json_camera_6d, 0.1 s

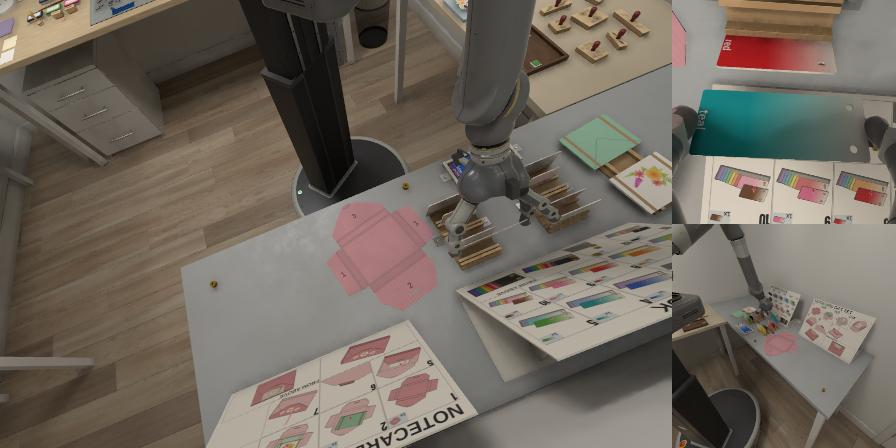R 315 16 613, 31 75 58, 92 -39 2, 134, tips 0 -81 176, 30 109 169, 0 76 178, -30 113 167. Base. Camera 1516, -16 -41 -90
{"arm": {"position": [0.315, 0.016, 0.613], "rotation": [-0.240, -0.527, 0.815, 0.919, -0.394, 0.016], "gripper": 0.134, "thumb": [0.000, -0.081, 0.176], "index": [0.030, 0.109, 0.169], "middle": [0.000, 0.076, 0.178], "ring": [-0.030, 0.113, 0.167]}, "base": [0.000, 0.000, 0.000]}

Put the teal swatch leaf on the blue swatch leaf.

{"arm": {"position": [0.325, -0.020, 0.623], "rotation": [-0.280, -0.643, 0.713, 0.922, -0.387, 0.013], "gripper": 0.119, "thumb": [0.000, -0.077, 0.176], "index": [0.030, 0.108, 0.169], "middle": [0.000, 0.071, 0.179], "ring": [-0.030, 0.109, 0.169]}, "base": [0.000, 0.000, 0.000]}
